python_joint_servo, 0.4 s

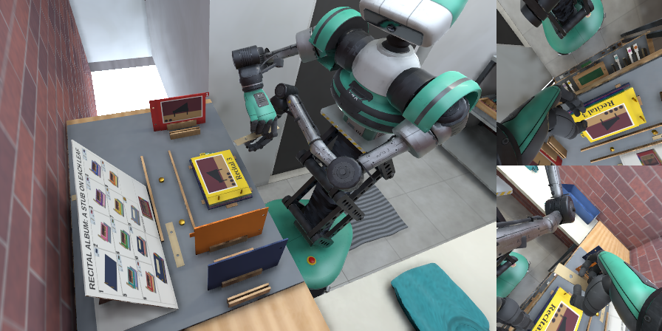R joints 54 35 -39 113 87 -91 -28, 396 -51 257, 0 0 -100, -2 100 0, 9, tips 18 30 107, 19 63 108, 6 45 63, -10 43 56, -22 42 51. L joints 50 -5 -81 99 22 -105 -91, 367 -143 115, 89 0 -46, 46 5 88, 13, tips 14 -33 124, 24 -60 125, 7 -60 125, -10 -40 66, -21 -39 59. Torso joints 322. Base. Camera 830 484 868, -40 -54 -74, -86 50 11
right.servo_j([0.950, 0.612, -0.681, 1.965, 1.526, -1.595, -0.497])
right.gripper.move(0.009)
right.move_thumb(0.018, 0.030, 0.107)
right.move_index(0.019, 0.063, 0.108)
right.move_middle(0.006, 0.045, 0.063)
right.move_ring(-0.010, 0.043, 0.056)
right.move_little(-0.022, 0.042, 0.051)
left.servo_j([0.881, -0.082, -1.408, 1.723, 0.384, -1.824, -1.594])
left.gripper.move(0.013)
left.move_thumb(0.014, -0.033, 0.124)
left.move_index(0.024, -0.060, 0.125)
left.move_middle(0.007, -0.060, 0.125)
left.move_ring(-0.010, -0.040, 0.066)
left.move_little(-0.021, -0.039, 0.059)
torso.move(0.322)
base.move(0.000, 0.000, 0.000)

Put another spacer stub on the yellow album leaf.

right.servo_j([0.951, 0.612, -0.681, 1.964, 1.526, -1.595, -0.498])
right.gripper.move(0.000)
right.move_thumb(0.018, 0.037, 0.103)
right.move_index(0.020, 0.055, 0.104)
left.servo_j([0.881, -0.082, -1.408, 1.721, 0.385, -1.823, -1.595])
left.gripper.move(0.012)
base.move(0.005, 0.012, -0.119)
